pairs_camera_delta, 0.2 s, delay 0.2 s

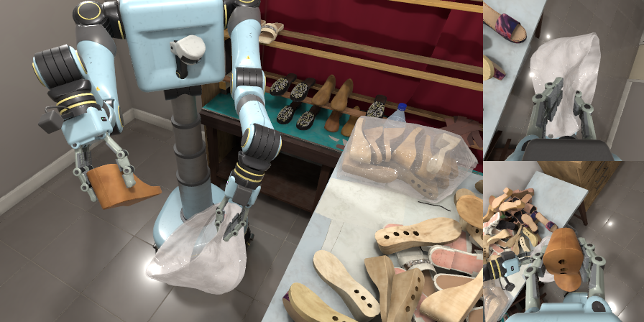R -231 50 592, 37 92 10, -93 36 8, 48. L -41 163 747, -36 88 33, -93 -34 -10, 2. Camera 895, 0 -74 -67

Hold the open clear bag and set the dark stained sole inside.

R: position x=+53 y=+51 z=+16 rotation rx=-2.3 ry=+0.6 rz=-10.8 grip=-14 | L: position x=-2 y=-2 z=+0 rotation rx=+0.1 ry=+0.0 rz=+0.7 grip=-1
